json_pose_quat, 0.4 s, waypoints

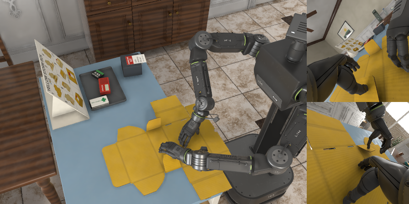R 527 13 837, -3 -2 -100, 91 41 -4, 81, tips 13 -11 103, 18 89 104, 3 89 106, -10 90 102, -24 88 86. L 667 61 875, 21 -38 -90, -45 78 -43, 48, tips 13 -9 104, 18 -70 106, 3 -70 105, -10 -70 102, -23 -72 92. Base. Camera 1000 731 2046, -24 -62 -74, -93 37 -1
{"right": {"position": [0.527, 0.013, 0.837], "rotation": [0.008, -0.544, -0.839, 0.017], "gripper": 0.081, "thumb": [0.013, -0.011, 0.103], "index": [0.018, 0.089, 0.104], "middle": [0.003, 0.089, 0.106], "ring": [-0.010, 0.090, 0.102], "little": [-0.024, 0.088, 0.086]}, "left": {"position": [0.667, 0.061, 0.875], "rotation": [0.055, -0.249, 0.943, -0.215], "gripper": 0.048, "thumb": [0.013, -0.009, 0.104], "index": [0.018, -0.070, 0.106], "middle": [0.003, -0.070, 0.105], "ring": [-0.010, -0.070, 0.102], "little": [-0.023, -0.072, 0.092]}, "base": [0.000, 0.000, 0.000]}

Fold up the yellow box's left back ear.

{"right": {"position": [0.525, 0.013, 0.827], "rotation": [0.022, -0.542, -0.840, 0.032], "thumb": [0.013, -0.011, 0.104], "middle": [0.005, 0.089, 0.107]}, "left": {"position": [0.668, 0.048, 0.851], "rotation": [0.053, -0.249, 0.946, -0.201], "gripper": 0.046, "thumb": [0.014, -0.011, 0.104], "index": [0.018, -0.069, 0.106], "middle": [0.003, -0.070, 0.106], "ring": [-0.010, -0.071, 0.102]}}
